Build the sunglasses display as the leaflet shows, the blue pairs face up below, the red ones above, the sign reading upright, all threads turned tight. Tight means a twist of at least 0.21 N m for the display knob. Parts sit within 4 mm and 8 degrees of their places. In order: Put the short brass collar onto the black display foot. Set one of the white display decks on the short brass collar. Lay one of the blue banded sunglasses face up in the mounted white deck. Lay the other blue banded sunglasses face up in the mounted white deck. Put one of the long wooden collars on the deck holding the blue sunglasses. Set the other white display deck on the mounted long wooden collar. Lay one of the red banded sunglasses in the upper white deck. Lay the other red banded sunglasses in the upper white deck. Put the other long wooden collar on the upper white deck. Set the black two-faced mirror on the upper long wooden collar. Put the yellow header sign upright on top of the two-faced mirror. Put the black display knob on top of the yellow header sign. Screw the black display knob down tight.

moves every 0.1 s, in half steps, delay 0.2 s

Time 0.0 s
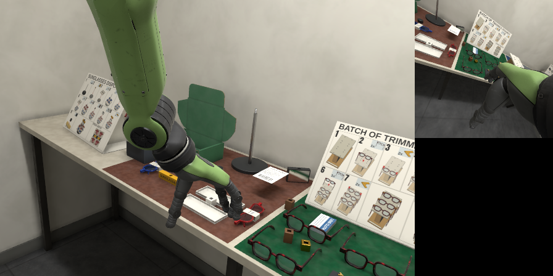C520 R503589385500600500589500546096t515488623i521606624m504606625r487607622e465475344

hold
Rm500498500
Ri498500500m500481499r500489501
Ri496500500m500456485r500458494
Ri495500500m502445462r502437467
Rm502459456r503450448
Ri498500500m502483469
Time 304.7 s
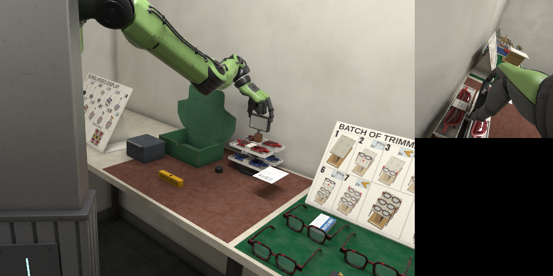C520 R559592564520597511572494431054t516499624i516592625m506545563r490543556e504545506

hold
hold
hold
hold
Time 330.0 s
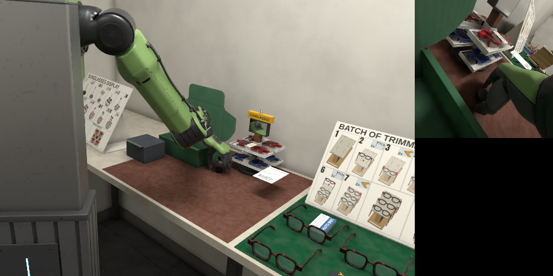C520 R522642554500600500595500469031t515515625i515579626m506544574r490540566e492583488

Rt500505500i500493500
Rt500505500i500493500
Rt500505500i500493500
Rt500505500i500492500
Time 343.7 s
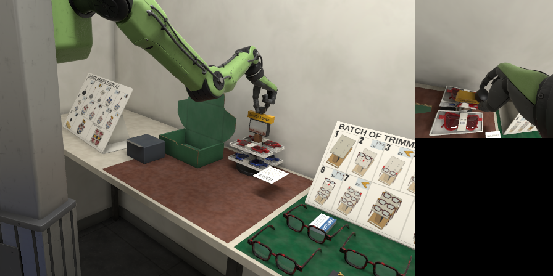C520 R559582564500600501590499544017t505524625i526568626m506545569r490542562e502548488

Rt505510499i495491498
Rt508509499i495491498
Rt508506500i495493498
Rt509505500
Rt510504500i494494498
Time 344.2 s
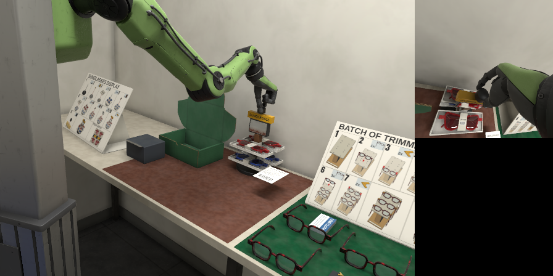C520 R559582564500600501590499544005t499532624i531560626m506545569r490542562e502548488

Rt511504499i493495498
Rt512505498i492495497
Rt513506498i492494497
Rt512508498i492493497
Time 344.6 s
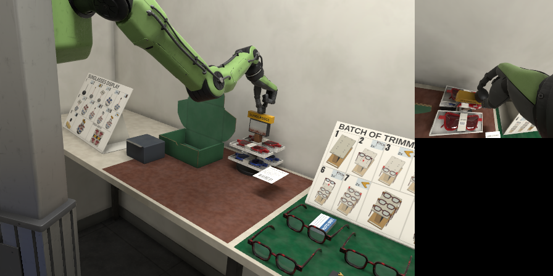C520 R559582564500600501590499544009t502529625i527563626m506545569r490542562e502548488

Rt511509498i494492498
Rt509510498
Rt505500500i498500500
Rt503497500i499503500
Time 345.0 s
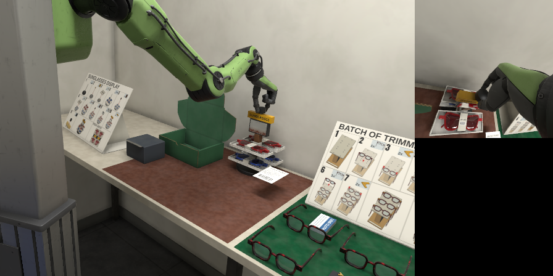C520 R559582564500600501590499544015t512525625i516566626m506545569r490542562e502548488

hold
Rt494498500i505502500
Rt487502500i513498500
Rt482506500i516494500
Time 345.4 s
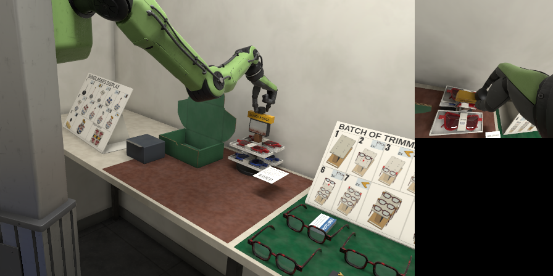C520 R559582564500600501590499544019t517523625i515569626m506545569r490542562e502548488

Rt487509499i513492499
Rt495509499i505492499
Rt503510500i498491499
Rt507510499i494490498
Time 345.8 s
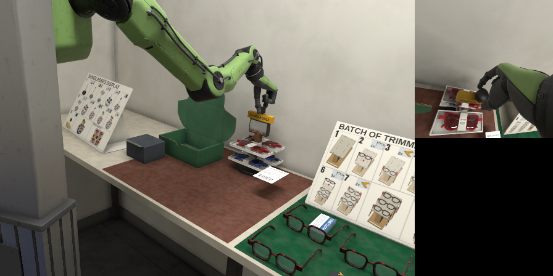C520 R559582564500600501590499544013t499527625i531564626m506545569r490542562e502548488

Rt508507500i494493498
Rt508506500
Rt509505500i494494498
Rt511505499i494494498
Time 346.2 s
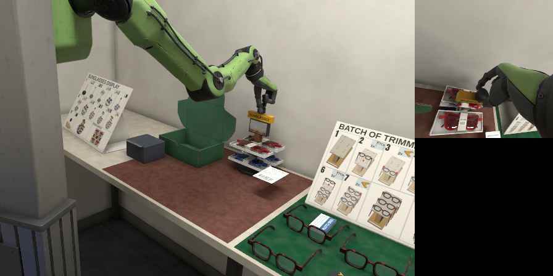C520 R559582564500600501590499544005t499532625i531560626m506545569r490542562e502548488

Rt512505498i492495497
Rt513506498i492494497
Rt513507498i492493497
Rt511509498i493492498
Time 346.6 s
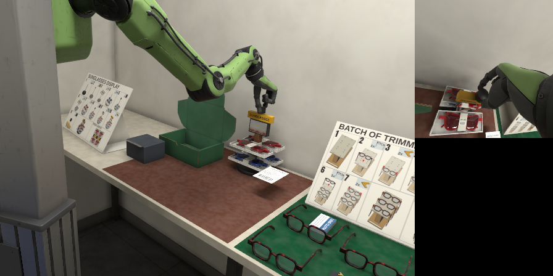C520 R559582564500600501590499544011t504528625i526564626m506545569r490542562e502548488

Rt509510498
Rt504501500i497500500
Rt502498500i499502500
Rt501496500i499504500
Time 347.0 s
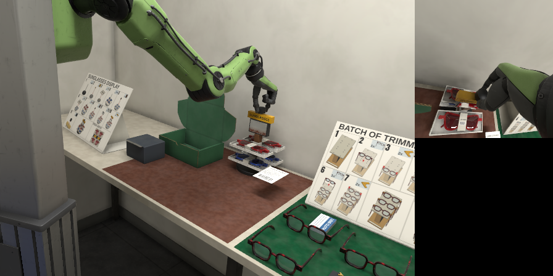C520 R559582564500600501590499544015t516526625i515567626m506545569r490542562e502548488

Rt498497499i503502499
Rt490500499i510500499
Rt483505500i515495500
Rt483508500i515493500
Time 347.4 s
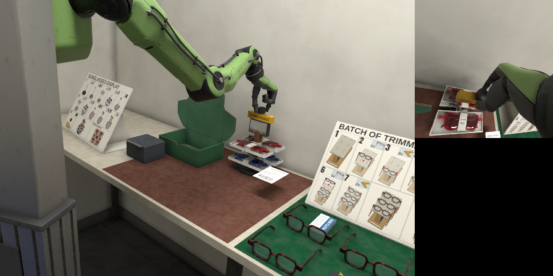C520 R559582564500600501590499544020t516522625i515570626m506545569r490542562e502548488

Rt491509500i508492500
Rt500509499i500491499
Rt507510499i495490498
Rt507509499i494491498
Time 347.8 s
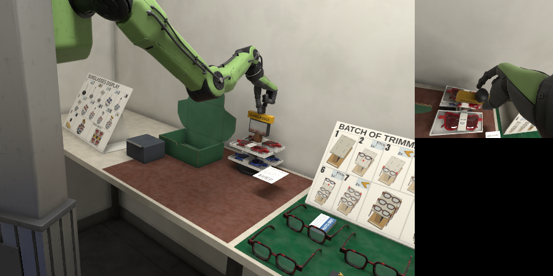C520 R559582564500600501590499544010t497529625i532563626m506545569r490542562e502548488

Rt508505500i495494499
R500500500t509504500i495495498
Rt510504500i494495498
Rt511505499i493495498
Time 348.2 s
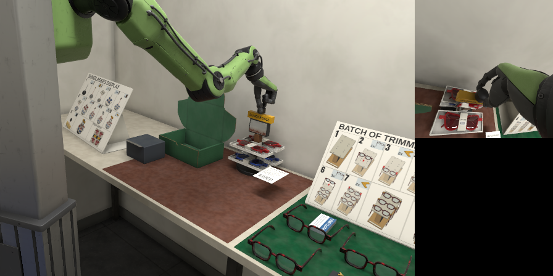C520 R559582564500600501590499544005t500533624i530560626m506545569r490542562e502548488

Rt511505499i492495498
Rt512506498i492494498
Rt512508498i493493498
Rt510509498
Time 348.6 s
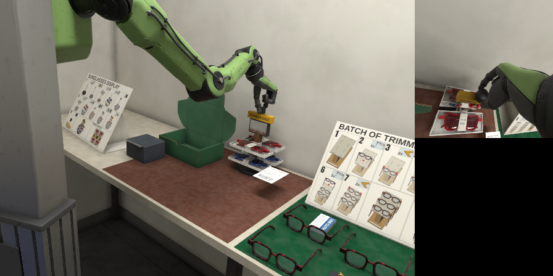C520 R559582564500600501590499544011t506528625i524564626m506545569r490542562e502548488

Rt508510498i498492498
Rt504499499i498502499
Rt503496499i499505499
Rt500496499
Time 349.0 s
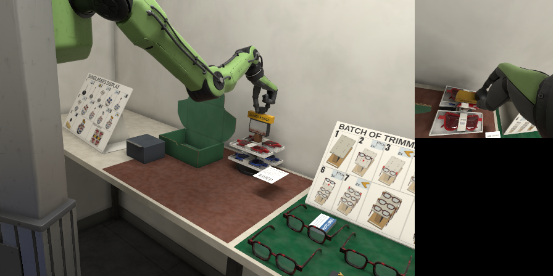C520 R559582564500600501590499544015t515526625i515566626m506545569r490542562e502548488

Rt492498500i506502500
Rt485503500i513497500
Rt482507500i516493500
Rt488509500i512492500
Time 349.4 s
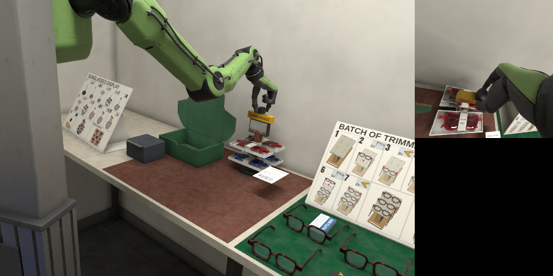C520 R559582564500600501590499544020t512522624i518570626m506545569r490542562e502548488

Rt497509500i504492500
Rt505510500i497491499
Rt508510499i494490498
Rt508506500i495493498
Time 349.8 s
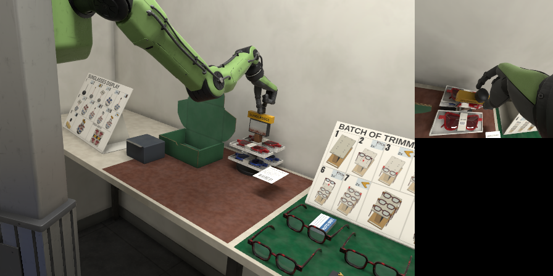C520 R559582564500600501590499544008t498530624i533562626m506545569r490542562e502548488

Rt508505500i495494498
Rt509504500i494495498
Rt510504499i493495498
Rt511505498i492495497
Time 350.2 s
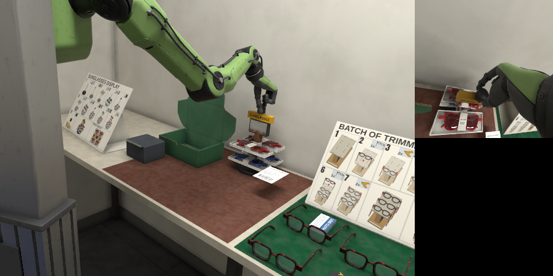C520 R559582564500600501590499544006t501531625i529560626m506545569r490542562e502548488

Rt512506498i492494497
Rt512507498i493494498
Rt511509498i494493498
Rt509510498
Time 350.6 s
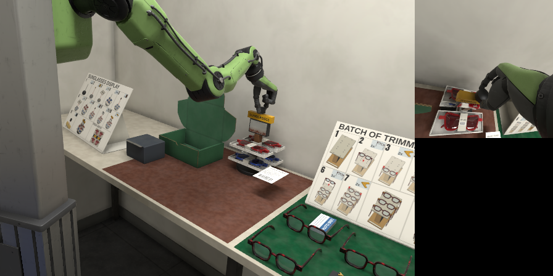C520 R559583564500600501590499544013t507527625i522564626m506545569r490542562e502548488

Rt505500500i497500500
Rt503497500i498503500
Ri499504500
Rt496498499i504503499
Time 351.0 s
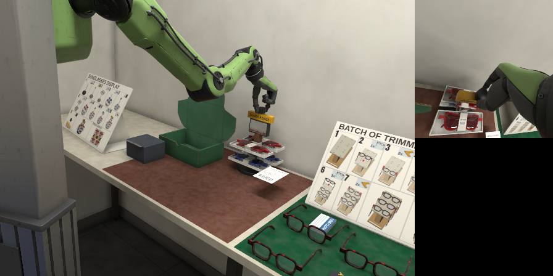C520 R559583564500600501590499544016t515525625i515567626m506545569r490542562e502548488

Rt488501500i511499500
Rt483505500i516495500
Rt484508500i514492500
Rt493509499i507492499
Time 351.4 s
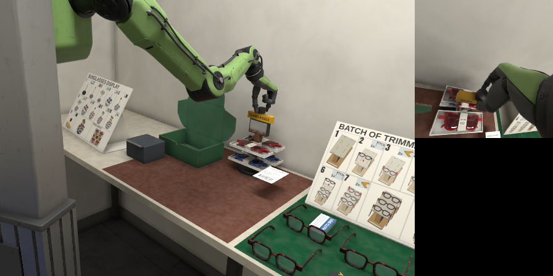C520 R559582564500600501590499544020t512523625i519570626m506545569r490542562e502548488

Rt502510499i499491499
Rt507510499i494490498
Rt508506500
Rt508505500i495493498
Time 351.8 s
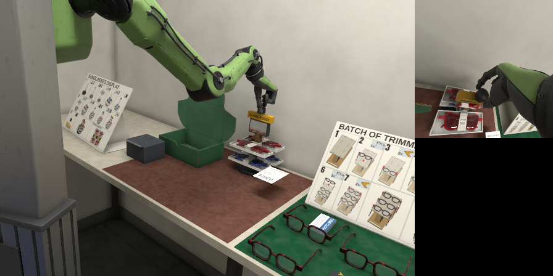C520 R559582564500600501590499544006t498532624i532560625m506545569r490542562e502548488

Rt509505500i495494498
Rt510505499i493495498
Rt511505499i492495498
Rt513505498i492495497
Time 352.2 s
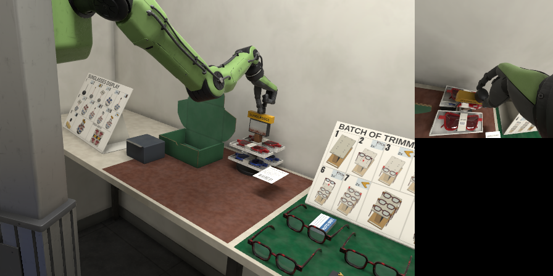C520 R559582564500600501590499544006t500531625i529560626m506545569r490542562e502548488

Rt513507498i493493497
Rt512508498i493492498
Rt510510498
Rt506501500i496500500
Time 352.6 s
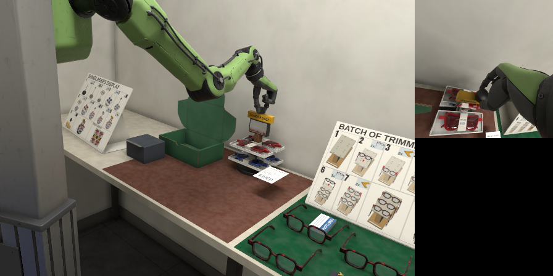C520 R559583564500600501590499544014t508526625i521565626m506545569r490542562e502548488

Rt504499499i499502499
Rt503497499i499503499
Rt499498499i502503499
Rt491500500i508501500
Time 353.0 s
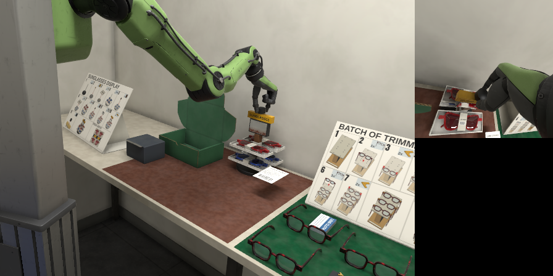C520 R559582564500600501590499544017t515524625i515568626m506545569r490542562e502548488

Rt484504500i514496500
Rt483508500i516492500
Rt490509500i510492500
Rt499509500i502492499
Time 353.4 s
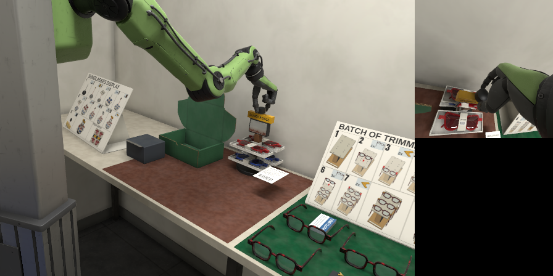C520 R559582564500600501590499544017t505524624i526568626m506545569r490542562e502548488

Rt505509500i495491499
Rt508509499i494491498
Rt508506500i495493498
R500502500t509505500i495493498
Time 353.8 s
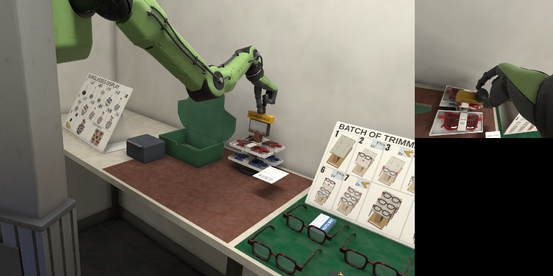C520 R559582564500600501590499544006t499532624i531560626m506545569r490542562e502548488

Rt510505500i494494498
Rt511505499i493495498
Rt512505498i492495497
Rt513506498i492494497
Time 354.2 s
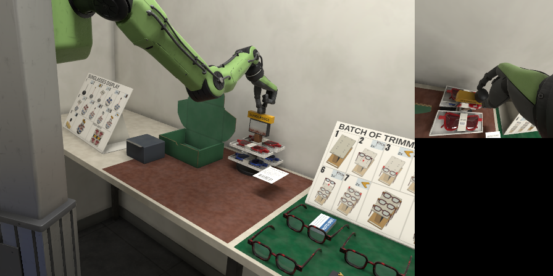C520 R559582564500600501590499544008t501530625i528562626m506545569r490542562e502548488

Rt513507498i492493497
Rt512509498
Rt509510498i497491498
Rt504500500i498500500
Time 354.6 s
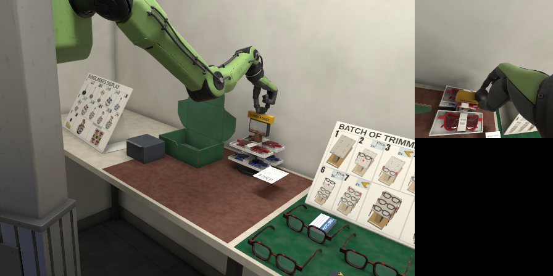C520 R559583564500600501590499544015t511526625i518566626m506545569r490542562e502548488

Rt503497500i499503500
Rt501496500
Rt495498500i505502500
Rt486502500i512498500
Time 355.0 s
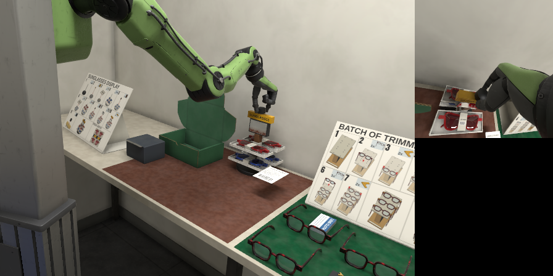C520 R559583564500600501590499544018t516523625i515569626m506545569r490542562e502548488

Rt482507500i516494500
Rt487509500i513492500
Rt495509499i505492499
Rt503509499i497491498
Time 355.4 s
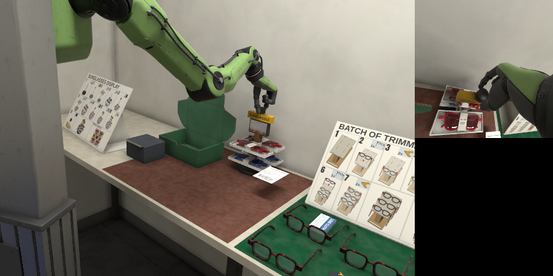C520 R559583564500600501590499544015t501526625i529566626m506545569r490542562e502548488

Rt507509499i494490498
Rt508506500i495493499
Rt508505500i495494499
Rt509505500i494495498
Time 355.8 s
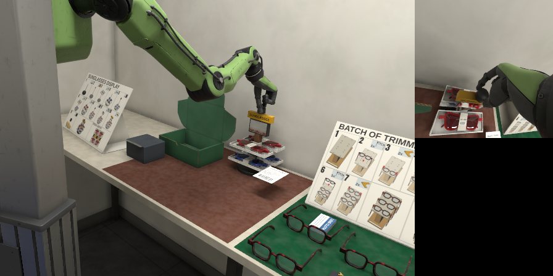C520 R559583564500600501590499544004t499532624i530559626m506545569r490542562e502548488

Rt510505499i494495497
Rt511505498i493495497
Rt512506498i493495498
Rt512507498i492494498
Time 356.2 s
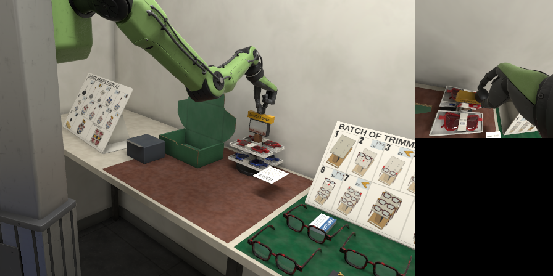C520 R559583564500600501590499544010t504529625i525563626m506545569r490542562e502548488

Rt511508498i493493498
Rt509509498
Rt505500500i498500500
Rt503498500i499503500
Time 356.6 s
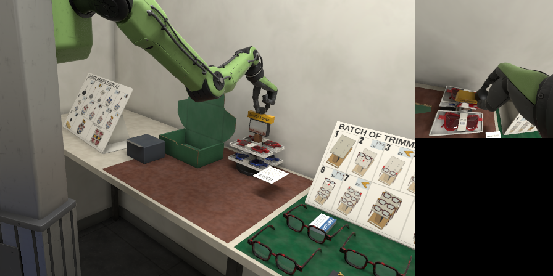C520 R559583564500600501590499544014t514526625i516565626m506545569r490542562e502548488

Rt502496500i499505500
Rt497497500i502503500
Rt489500500i509500500
Rt483505500i515495500
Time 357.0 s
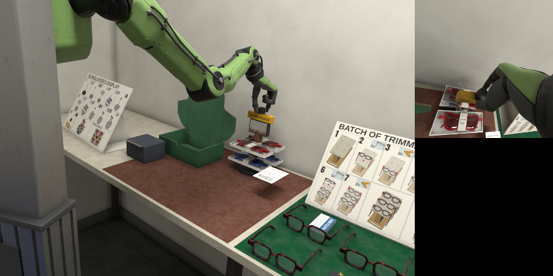C520 R559583564500600501590499544019t517523625i515569626m506545569r490542562e502548488

Rt484508499i515492499
Rt491509499i508492499
Rt500509499i500492499
Rt506510500i495491499
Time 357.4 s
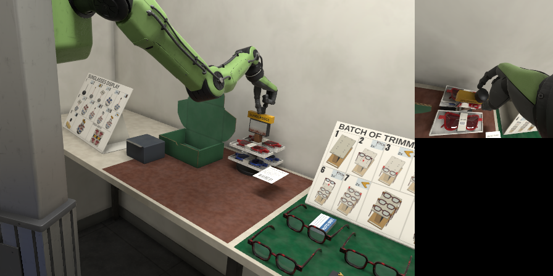C520 R559583564500600501590499544012t499527625i531564626m506545569r490542562e502548488

Rt508509500i495491499
Rt508505500i495494498
Rt509505500
Rt510504499i494495497
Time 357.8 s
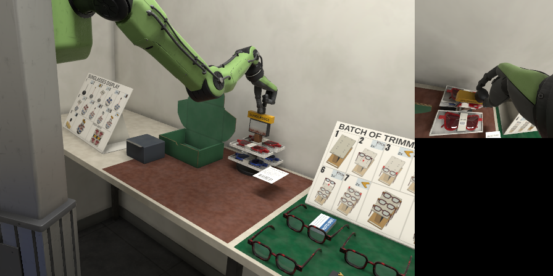C520 R559583564500600501590499544005t500533625i530559626m506545569r490542562e502548488

Rt511505499i493495498
Rt512505499i492495498
Rt512506498i492494498
Rt512507498i493493498
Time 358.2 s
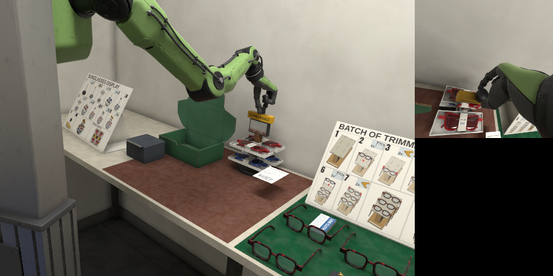C520 R559583564500600501590499544010t504529625i525563626m506545569r490542562e502548488

Rt511509498i495492498
hold
Rt504499500i498502500
Rt503496499i499504499
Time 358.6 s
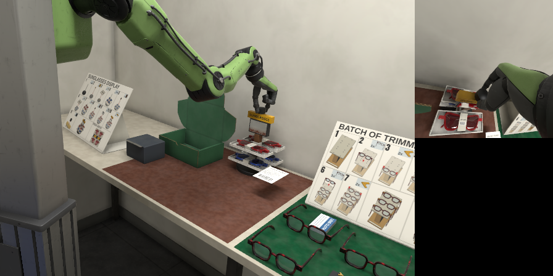C520 R559583564500600501590499544015t514525625i516566626m506545569r490542562e502548488

Rt500497499i501504499
Rt493499500i507502500
Rt485503500i513498500
Rt483507500i516493500
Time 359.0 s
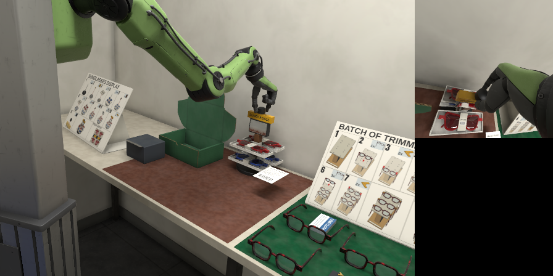C520 R559583564500600501590499544020t516522624i516570625m506545569r490542562e502548488

Rt488509500i511491500
Rt496509500i503491500
Rt504510500i496491499
Rt507509499i494491498
